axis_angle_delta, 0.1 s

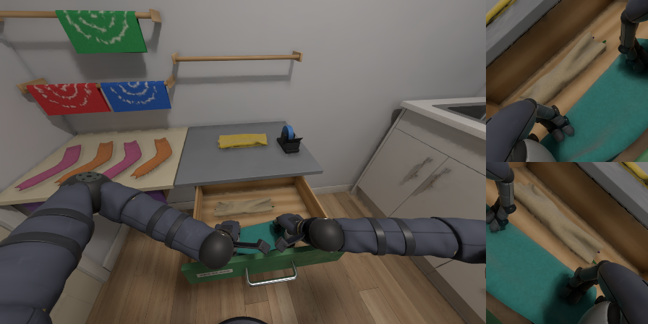R 407 -138 695, -5 4 -100, 95 30 -3, 50, tips 15 14 124, 24 80 126, 6 79 125, -10 40 66, -21 39 60. L 384 27 697, -4 -5 -100, -100 4 4, 51, tips 15 -14 125, 24 -79 126, 6 -80 125, -10 -41 66, -22 -39 59. Base. Head 0 39. Camera 136 0 1256, 78 0 -63, 0 -100 0

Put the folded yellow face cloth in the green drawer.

right position: -0.3 0.0 0.0; rotation: -0.30 0.95 0.01 0.8; gripper: 5.0; thumb: 0.0 0.0 0.1; index: 0.0 0.0 0.0; middle: 0.0 0.0 0.0; ring: 0.0 0.0 0.0; little: 0.0 0.0 0.0
left position: -0.2 0.0 0.0; rotation: 0.01 1.00 -0.05 0.6; gripper: 5.1; thumb: 0.0 0.0 0.0; index: 0.0 0.0 0.0; middle: 0.0 -0.1 0.0; ring: 0.0 0.0 0.0; little: 0.0 0.0 0.0
base: 0.0 0.0 0.0
